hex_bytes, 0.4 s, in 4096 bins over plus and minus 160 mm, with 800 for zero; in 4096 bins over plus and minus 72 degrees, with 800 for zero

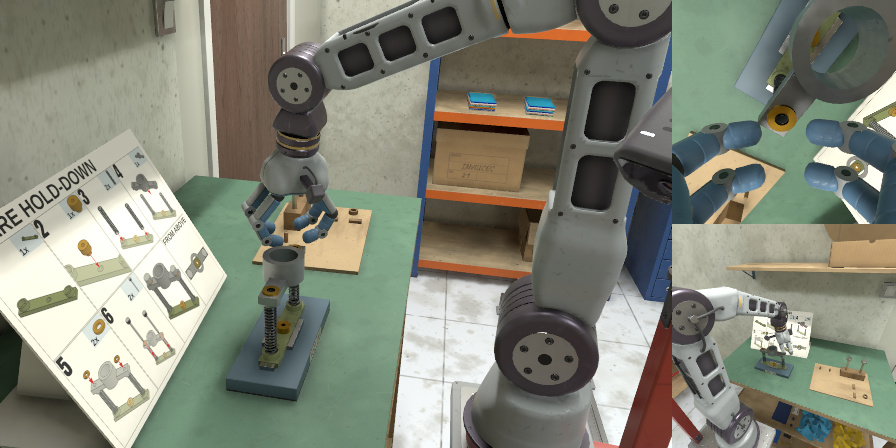R -58 392 796, -9 99 14, -91 -2 -42, 30, tips 18 -23 131, 18 23 131, -18 23 131, -18 -22 130. Base. Camera 533, 1 42 91, 100 -3 0

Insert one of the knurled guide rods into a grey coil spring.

7D18066E9800800800C2B800800800800800800800800800800800800800800800
